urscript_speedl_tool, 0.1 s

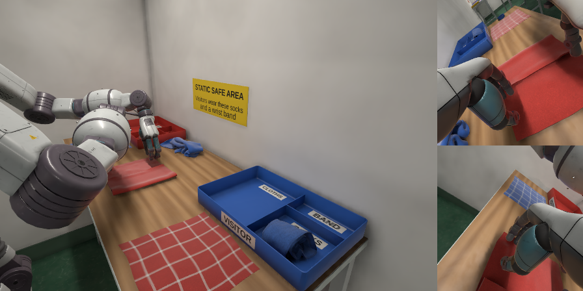R -456 425 887, -1 100 0, -58 -1 81, 38, tips 22 29 153, 30 87 154, 6 89 154. L -308 426 994, -1 100 0, -58 -1 81, 39, tips 21 -29 153, 30 -88 154, 6 -88 154. Base. Camera 477, 0 36 93, 100 -1 0

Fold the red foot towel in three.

speedl(in_tool([-0.001, 0.077, 0.014, 0.00, 0.00, 0.00]), a=5) # right
rq_move(190) # right
set_thumb([0.003, 0.084, -0.023]) # right
set_index([0.000, -0.059, -0.015]) # right
set_middle([0.000, -0.033, -0.013]) # right
speedl(in_tool([0.008, 0.084, 0.013, 0.00, 0.00, 0.00]), a=5) # left
rq_move(189) # left
set_thumb([0.011, -0.091, -0.020]) # left
set_index([0.000, 0.069, -0.015]) # left
set_middle([0.000, 0.026, -0.015]) # left
set_base([0.000, 0.000, 0.00])
